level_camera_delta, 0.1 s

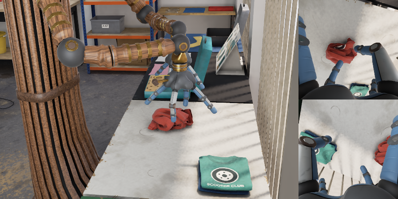R 104 691 1516, 0 100 0, 37 0 93, 140, tips 0 -80 179, 146 0 158, 0 80 179, -146 0 158. L 125 720 1912, 0 100 3, 67 -2 74, 59, tips 0 40 179, 146 0 158, 0 -39 179, -146 0 157. Base. Camera 911, -1 39 92, 100 3 0

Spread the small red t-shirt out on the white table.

R500500500500500500501t500500500i500500500m500500500r500500500 L500507512499492500501t500500500i501500500m500500500r500500500
